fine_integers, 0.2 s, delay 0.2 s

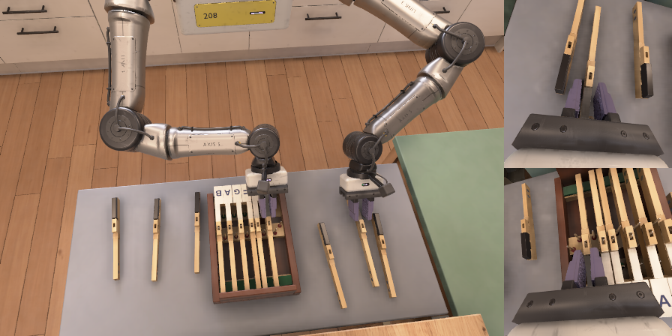R 568 28 64, 73 -1 -68, -2 -100 0, 12. L 590 268 30, 74 -1 -68, -1 -100 0, 23. Camera 867 -72 871, -46 8 -88, 12 99 3
56790,2815,6417,28769,-269,12466,1196,59023,26770,2996,28699,-152,12584,2327

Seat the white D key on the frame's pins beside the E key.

56790,2814,6418,28771,-268,12464,2696,59031,26774,3012,28710,-127,12591,28
